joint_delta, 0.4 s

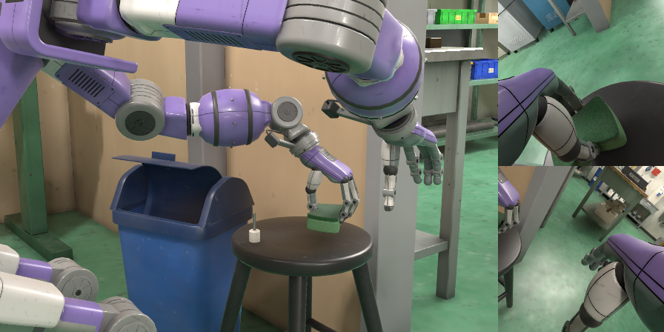R joints 120 74 -98 110 -134 32 -134, 595 -290 614, 16 4 -99, 95 25 17, 96, tips 15 -12 123, 21 106 124, 4 107 125, -13 107 122. L joints 89 1 -39 52 48 -59 -36, 668 -43 499, 0 0 -100, -52 86 0, 38, tips 16 -15 125, 21 -69 126, 4 -69 126, -13 -68 122. Torso joints 152. Camera -204 -940 878, 58 78 -22, 80 -60 -1

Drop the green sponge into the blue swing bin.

Rt500500500i500500500m499500500r500500500 L503575534656479405617486t499492499i500504500m500503499r500501500
